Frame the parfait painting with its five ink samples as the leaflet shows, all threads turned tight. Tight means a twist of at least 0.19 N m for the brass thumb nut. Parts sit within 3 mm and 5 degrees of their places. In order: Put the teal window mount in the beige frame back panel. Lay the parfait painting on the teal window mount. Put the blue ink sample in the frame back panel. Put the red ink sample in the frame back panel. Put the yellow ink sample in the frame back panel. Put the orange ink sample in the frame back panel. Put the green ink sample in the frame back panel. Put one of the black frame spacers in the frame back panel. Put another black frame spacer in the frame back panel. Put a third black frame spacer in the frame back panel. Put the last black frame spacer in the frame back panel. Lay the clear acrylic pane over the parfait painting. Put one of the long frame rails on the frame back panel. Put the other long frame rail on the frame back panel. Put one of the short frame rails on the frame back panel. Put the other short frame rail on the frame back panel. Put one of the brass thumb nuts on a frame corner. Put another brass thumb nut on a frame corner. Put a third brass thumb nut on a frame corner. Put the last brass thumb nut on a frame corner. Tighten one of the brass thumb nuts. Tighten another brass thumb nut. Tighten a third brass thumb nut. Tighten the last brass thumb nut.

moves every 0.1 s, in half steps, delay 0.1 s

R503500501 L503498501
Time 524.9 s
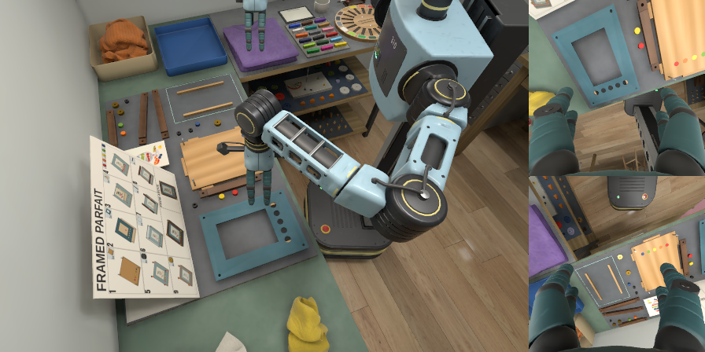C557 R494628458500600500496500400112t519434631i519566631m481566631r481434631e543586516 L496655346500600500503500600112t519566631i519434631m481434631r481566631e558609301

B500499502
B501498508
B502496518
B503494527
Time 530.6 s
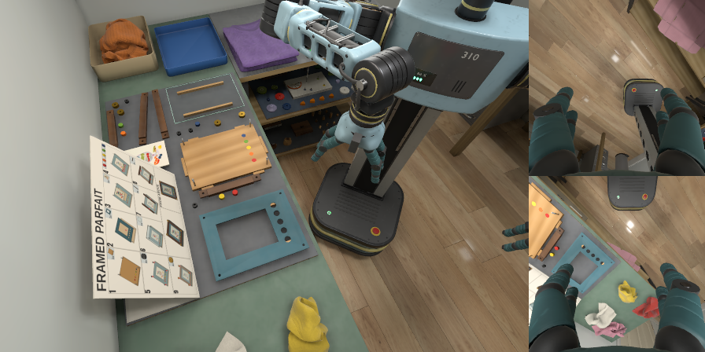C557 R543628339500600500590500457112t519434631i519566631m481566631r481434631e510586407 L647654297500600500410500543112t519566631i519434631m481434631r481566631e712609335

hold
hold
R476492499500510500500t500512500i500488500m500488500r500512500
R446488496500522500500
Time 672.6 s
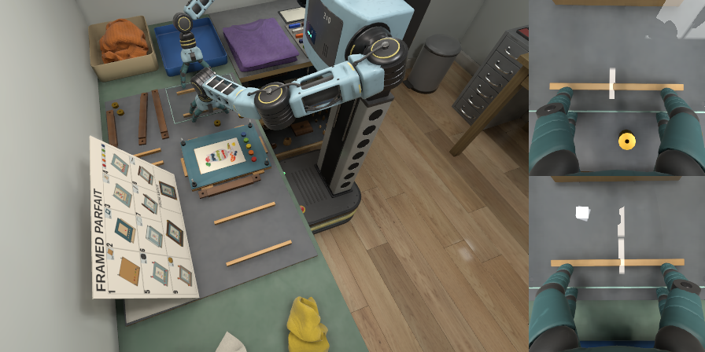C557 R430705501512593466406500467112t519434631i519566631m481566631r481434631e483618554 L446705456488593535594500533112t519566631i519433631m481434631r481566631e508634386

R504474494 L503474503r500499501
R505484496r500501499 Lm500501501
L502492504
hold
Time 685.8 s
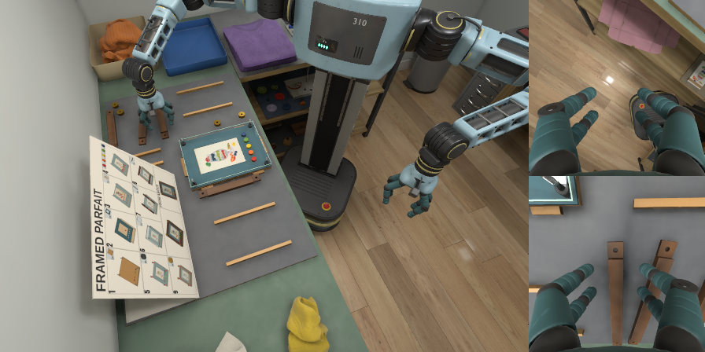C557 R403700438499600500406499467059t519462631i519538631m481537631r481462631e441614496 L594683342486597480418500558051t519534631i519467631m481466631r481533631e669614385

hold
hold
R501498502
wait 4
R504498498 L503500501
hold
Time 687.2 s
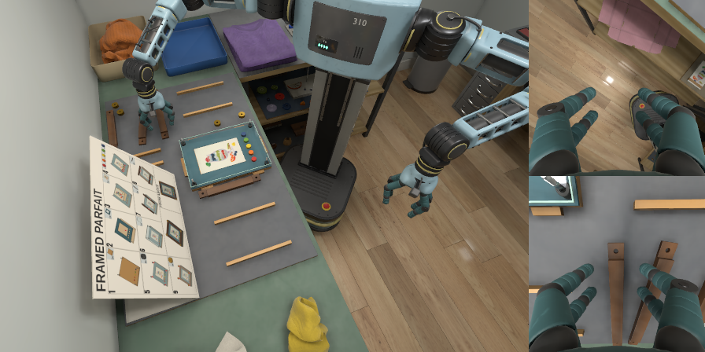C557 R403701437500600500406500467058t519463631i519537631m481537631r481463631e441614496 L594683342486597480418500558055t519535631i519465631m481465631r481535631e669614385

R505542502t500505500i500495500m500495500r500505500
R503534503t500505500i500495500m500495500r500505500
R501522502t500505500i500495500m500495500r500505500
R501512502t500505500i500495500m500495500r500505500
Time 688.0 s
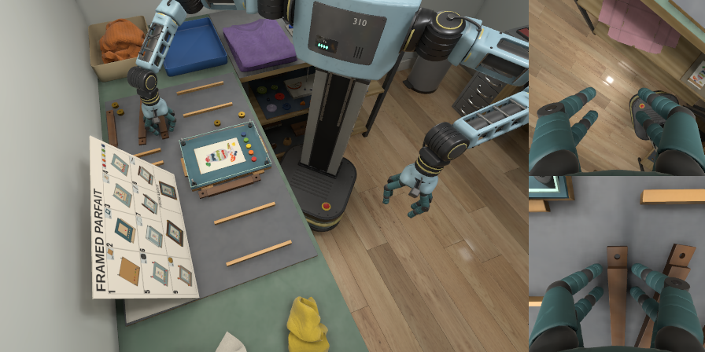C557 R403708438500600500406500467034t519475631i519526631m481526631r481474631e440615493 L594683342486597480418500558055t519535631i519465631m481465631r481535631e669614385

Rt500504500i500495500m500495500r500505500
Rt500504500i500495500m500495500r500505500
Rt500504500i500495500m500495500r500505500
Rt500504500i500495500m500495500r500505500
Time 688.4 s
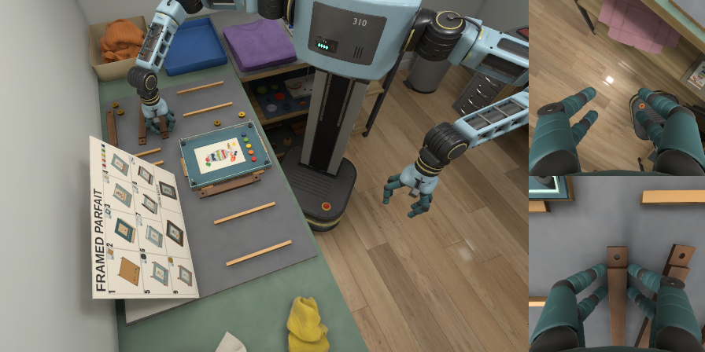C557 R403708438500600500406500467024t519480631i519521631m481521631r481479631e440615493 L594683342486597480418500558055t519535631i519465631m481465631r481535631e669614385

Rt500499500i500495500m500500501r500505500
R501496502t500504499i500494498m500494498r500507498
R501484502t500512496i500482493m500481493r500518493
R503468501t500520492i500472486m500470486r500529486
R509448496500496500500t500521491i500469484m500469484r500531484
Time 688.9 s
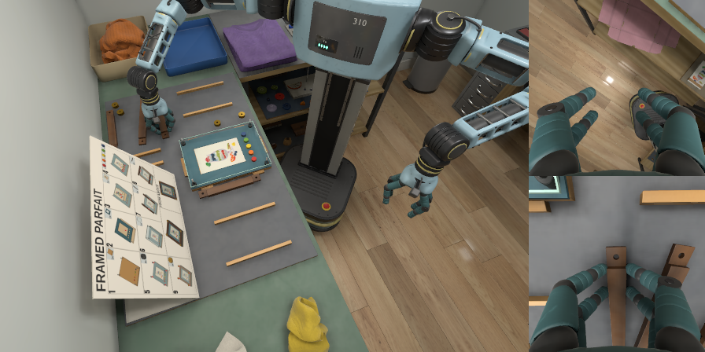C557 R403707438500600500406500467021t519481631i519518631m481519631r481482631e441615494 L594683342486597480418500558055t519535631i519465631m481465631r481535631e669614385

R524434490500488500500i500470484
R556428474500472500500r500530484
R591430458500454500500
R620444444502440499500
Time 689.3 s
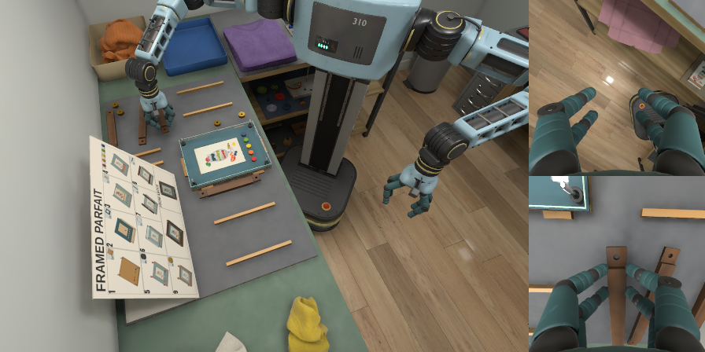C557 R409696435499600500409499458019t519482630i519518631m481518631r481482631e442614499 L594683342486597480418500558055t519535631i519465631m481465631r481535631e669614385

R634460436502432499500
R641478433502428499500
R643490432501428497500
R643496432499426498500e480492437
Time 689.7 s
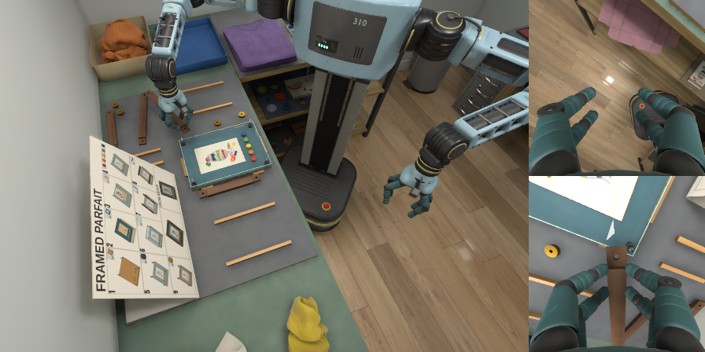C557 R431690424499600500432499427019t519482630i519518631m481518631r481482631e441613496 L594683342486597480418500558055t519535631i519465631m481465631r481535631e669614385

R645498431501426497500e480490422
R643500432499426498500e481488408
R644500434499428498500e486492393
R642502435499428498500e495490385
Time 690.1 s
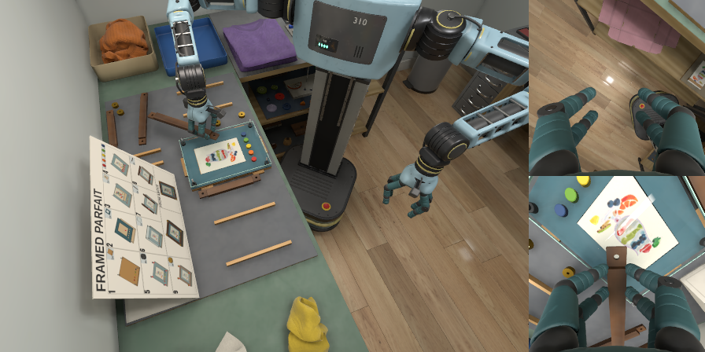C557 R455690413499600500469500405019t519482630i519518631m481518631r481482631e438612482 L594683342486597480418500558055t519535631i519465631m481465631r481535631e669614385

R640502435501430497500e503490373
R634506438501432497500
R629508440499436498500
R607512451499446498500
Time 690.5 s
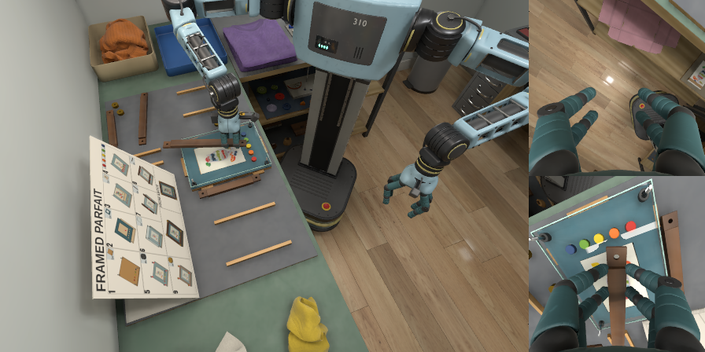C557 R478690402499600501509501400019t519482630i519518631m481518631r481482631e440610460 L594683342486597480418500558055t519535631i519465631m481465631r481535631e669614385

R582516464499458498500
R550514479499474498500
hold
hold
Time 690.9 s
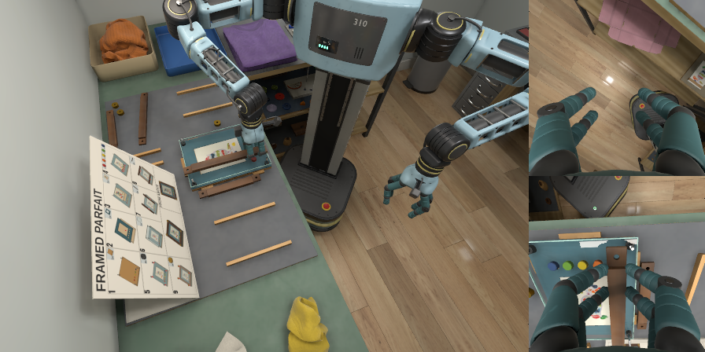C557 R491692396500600501532501405019t519482630i519518631m481518631r481482631e444612450 L594683342486597480418500558055t519535631i519465631m481465631r481535631e669614386

hold
hold
hold
hold
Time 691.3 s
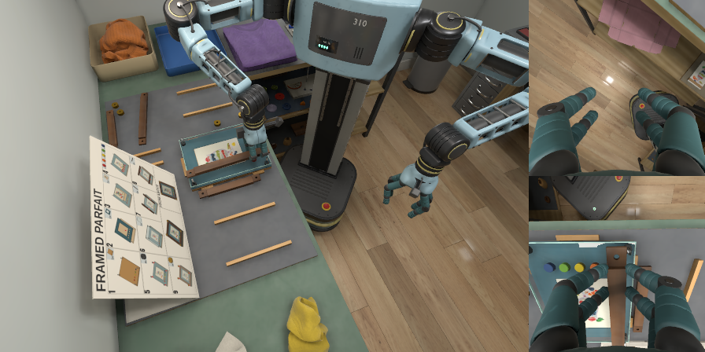C557 R492693396500600500533500405019t519482630i519518631m481518631r481482631e444612450 L594683342486597480418500558055t519535631i519465631m481465631r481535631e669614386

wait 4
R497498503
hold
hold
hold
R504502490
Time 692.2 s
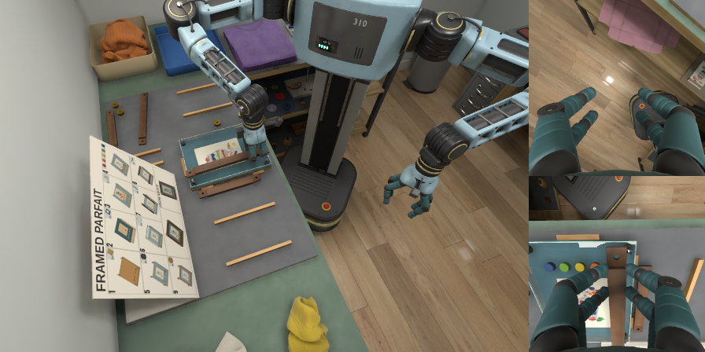C557 R491693396500600500533500405019t519482630i519518631m481518631r481482631e444612450 L594683342486597480418500558055t519535631i519465631m481465631r481535631e669614386

R507504480
R509506475
R507508480
R504508488
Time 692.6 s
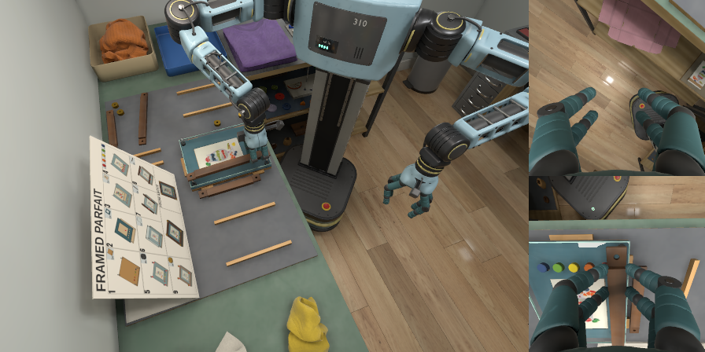C557 R492694392500600501533500405019t519482630i519518631m481518631r481482631e445613446 L594683342486597480418500558055t519535631i519465631m481465631r481535631e669614386

R502506495497500499500
R500508500
R499512503
R499510503
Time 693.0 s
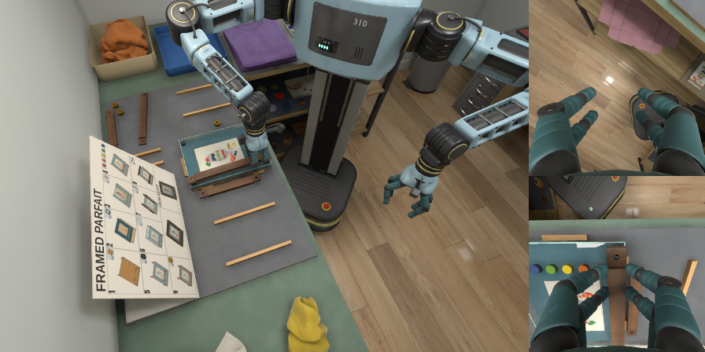C557 R493695391501600500533499405019t519482630i519518631m481518631r481482631e445613446 L594683342486597480418500558055t519535631i519465631m481465631r481535631e669614386

hold
R499502503
hold
hold
R501514502
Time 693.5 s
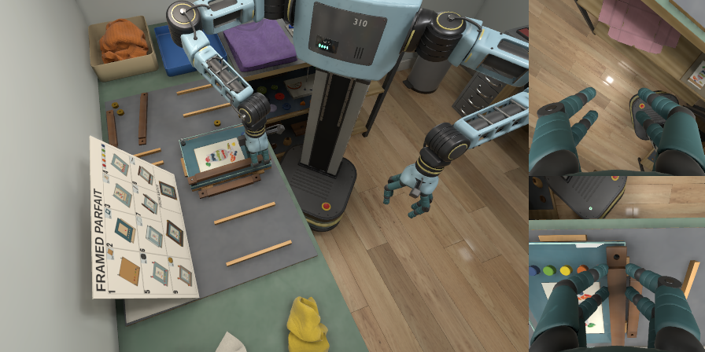C557 R493696391501600499533499405019t519482630i519518631m481518631r481482631e446614446 L594683342486597480418500558055t519535631i519465631m481465631r481535631e669614386

R500528500e506508489
R500530500
R500518500
R499508503 L501498502
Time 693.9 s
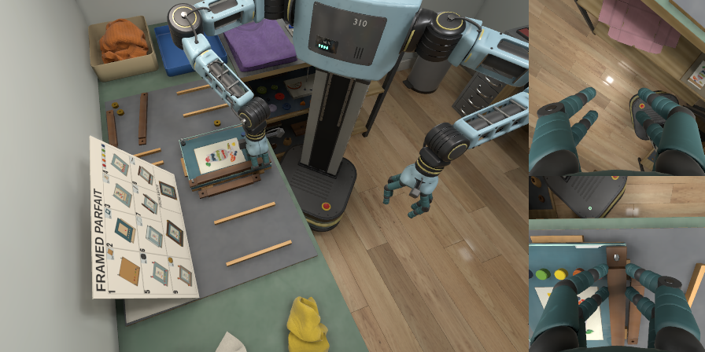C557 R493700391501600500533499405019t519482630i519518631m481518631r481482631e446615444 L594683342486597480418500558055t519535631i519465631m481465631r481535631e669614386

R499502503
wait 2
Rt500514495i500477490m500476489r500524489
Rt500505498i500492497m500491497r500508497
R499500503t500499500i500501500m500501500r500499500
Rt500497500i500503500m500503500r500497500
Rt500495500i500505500m500505500r500495500
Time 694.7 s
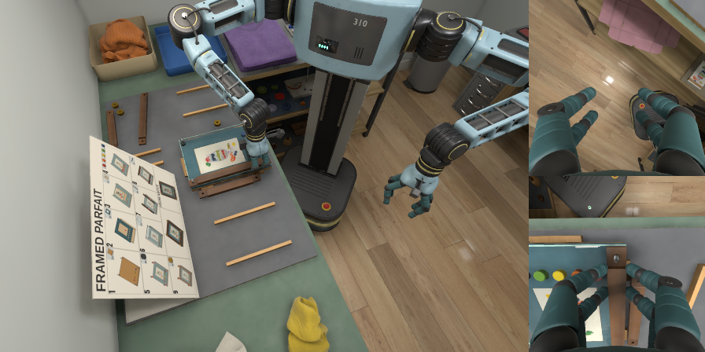C557 R493701391500600499533499405023t519481631i519520631m481520631r481481631e446615444 L594683342486597480418500558055t519535631i519465631m481465631r481535631e669614386

Rt500492500i500508500m500508500r500492500
Rt500494500i500506500
Rm500504500r500496500
hold
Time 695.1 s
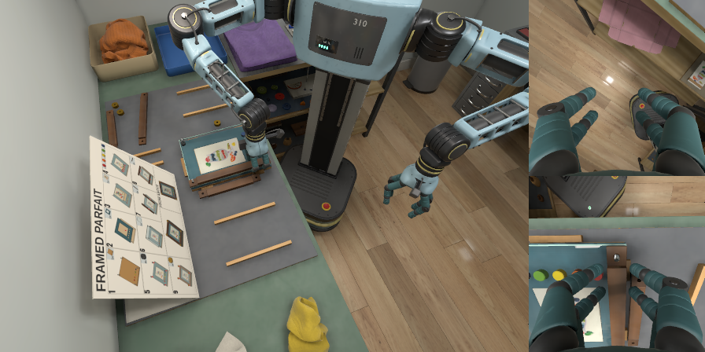C557 R493701391501600499533499405036t519474631i519526631m481526631r481474631e446615445 L594683342486597480418500558055t519535631i519465631m481465631r481535631e669614386

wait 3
R501484502t500489501i500511500m500511500r500489500
R497468503500502500500
R480454508500510500500t500491500
R456452518500520500500
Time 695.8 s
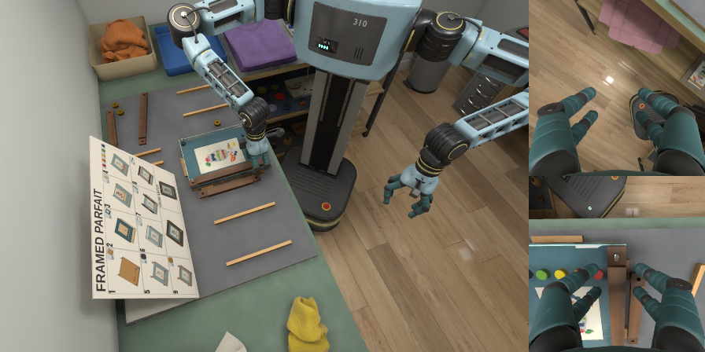C557 R493698391501600500532499405055t519464632i519535631m481535631r481465631e445614446 L594683342486597480418500558055t519535631i519465631m481465631r481535631e669614386

R417460535500538500500
R383470547500552500500e466486601
R361480556500564500500e470490614
R351488560501568502500e478494613
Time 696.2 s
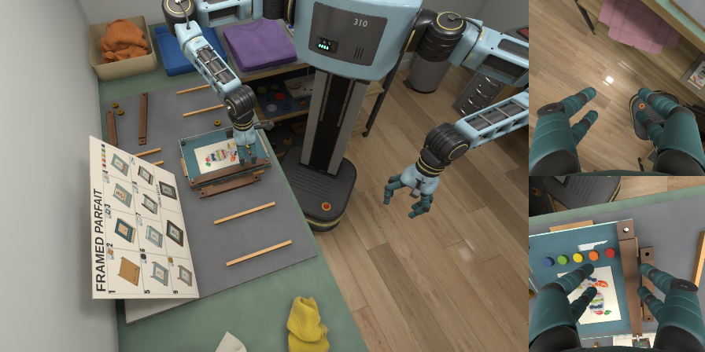C557 R478691396501600499510499400059t519462631i519538631m481538631r481463631e440611462 L594683342486597480418500558055t519535631i519465631m481465631r481535631e669614386

R350494560503570501500e488502607
R349498558503570501500e494504596
R349498558501570502500e501504582
R349500558501570502500e503502570
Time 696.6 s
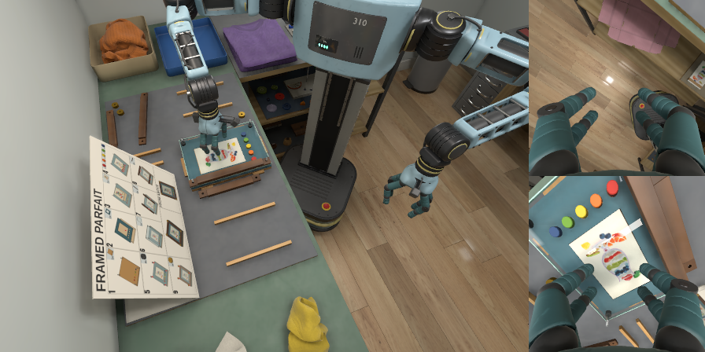C557 R452690406501600499469500405059t519462631i519538631m481538631r481463631e438611479 L594683342486597480418500558055t519535631i519465631m481465631r481535631e669614386

R348500561501570502500
R348500561501570502500
R349500558501568502500
R351502558501568502500
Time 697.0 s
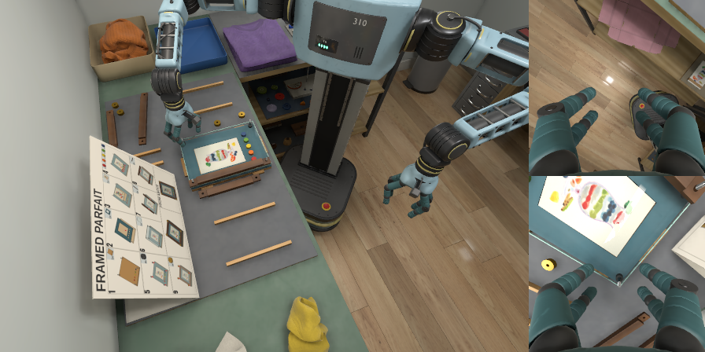C557 R426690415501600499434500425059t519462631i519538631m481538631r481463631e439612488 L594683342486597480418500558055t519535631i519465631m481465631r481535631e669614386

R353506557502568504500
R356512555502566504500
R362522553502564504500
R373534549501558502500e495508446
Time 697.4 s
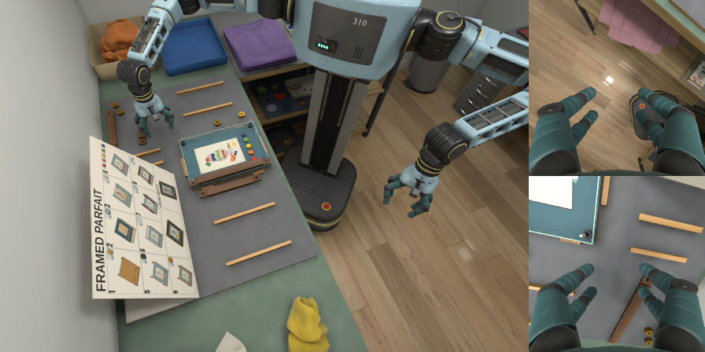C557 R401691425501600500410501457059t519462631i519538631m481538631r481462631e439613486 L594683342486597480418500558055t519535631i519465631m481465631r481535631e669614386

R403546538501544502500
R435550525502530504500
R468536511
hold
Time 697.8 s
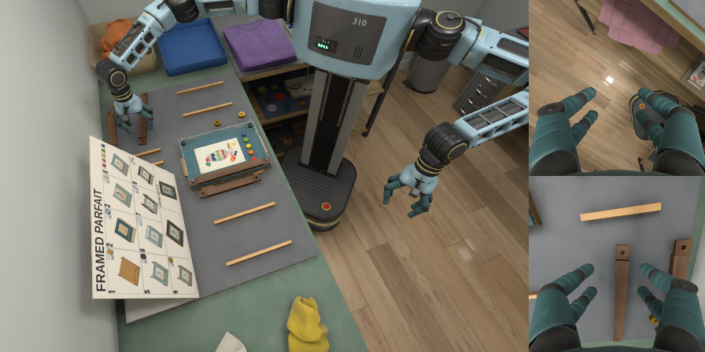C557 R385699431501600500402501481059t519462631i519538631m481538631r481462631e438616477 L594683342486597480418500558055t519535631i519465631m481465631r481535631e669614386

R498504501
R500500500499500503500
hold
hold
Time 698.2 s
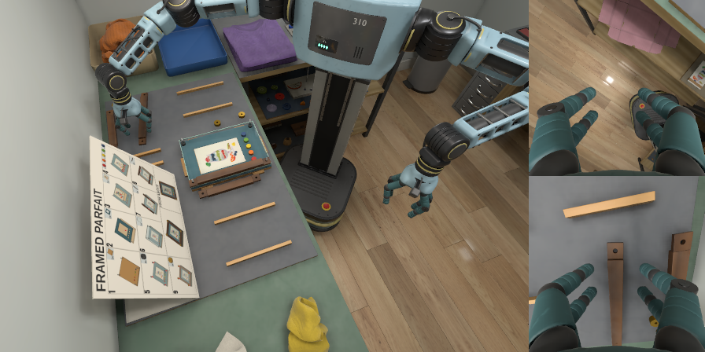C557 R384701431500600500402500482059t519462631i519538631m481538631r481462631e438617477 L594683342486597480418500558055t519535631i519465631m481465631r481535631e669614386

R503498501
hold
hold
hold
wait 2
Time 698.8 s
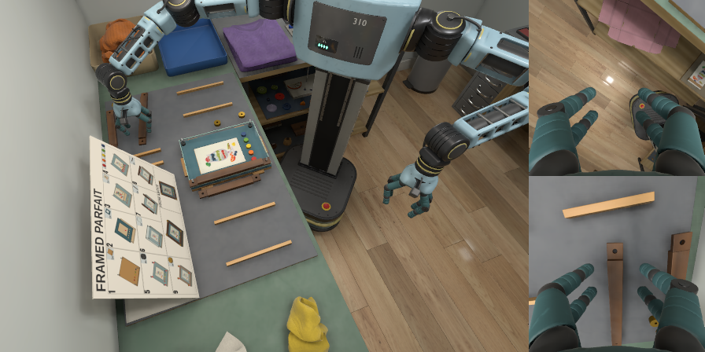C557 R384701431499600500402500482059t519462631i519538631m481538631r481462631e438616477 L594683342486597480418500558055t519535631i519465631m481465631r481535631e669614386

hold
R504498500
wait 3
R503516503t500505500i500495500m500495500r500505500
R506532504
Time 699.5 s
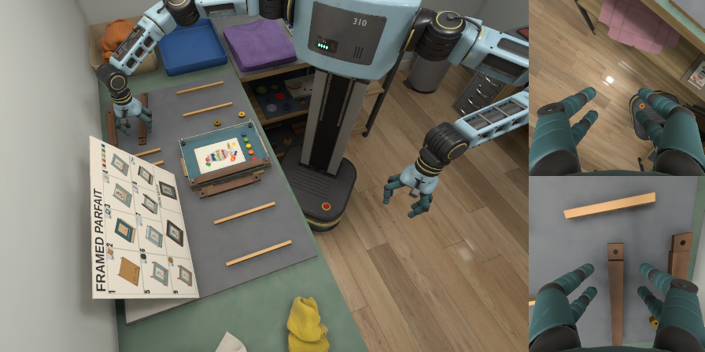C557 R384701431499600500402499482058t519463631i519537631m481538631r481463631e438617477 L594683342486597480418500558055t519535631i519465631m481465631r481535631e669614386

R506540504t500505500i500495500m500495500r500505500
R505534502t500505500i500495500m500495500r500505500
R503522503t500505500i500495500m500495500r500505500
R503512501500500500500t500505500i500495500m500495500r500505500
